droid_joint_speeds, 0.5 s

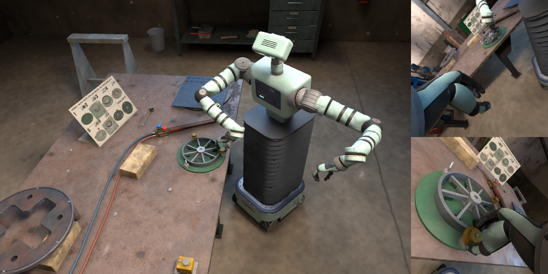R joints 87 24 -96 103 121 -132 -136, 389 -73 59, -1 0 -100, 25 -97 0, 35, tips 13 16 104, 20 63 105, 6 63 106. L joints -33 74 51 102 145 -99 -26, 299 519 242, 0 0 -100, -64 77 0, 19, tips 13 -24 104, 18 -56 106, 3 -55 105. Torso joints 230. Base. Camera 1231 957 1361, -43 -61 -67, -78 63 -7

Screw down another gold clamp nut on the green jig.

[-0.35, 0.21, 0.19, 0.44, -0.82, -0.19, -0.93, 0.87, 0.000, 0.018, 0.000, 0.000, -0.016, -0.002, 0.000, -0.015, 0.000, 0.00, 0.00, -0.01, -0.01, 0.00, 0.00, -0.01, 0.76, 0.000, 0.000, 0.000, 0.000, 0.000, 0.000, 0.000, 0.000, 0.000, 0.000, 0.000, 0.000, 0.000]
